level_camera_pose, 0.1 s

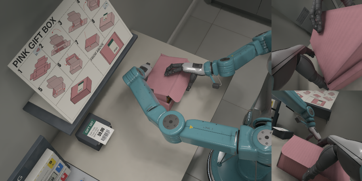R 102 1279 738, -59 79 -16, -77 -49 41, 96, tips 16 -16 122, 21 106 124, 4 106 125. L -49 1315 767, -13 99 6, -43 0 -90, 96, tips 15 12 123, 20 -105 124, 4 -107 125. Base. Camera 1377, -6 88 48, 100 7 0
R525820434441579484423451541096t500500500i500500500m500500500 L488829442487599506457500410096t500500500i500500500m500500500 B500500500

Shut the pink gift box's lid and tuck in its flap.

R522818437447583481420459544089t499509502i500500501m500501500 Lt502500500i503499500
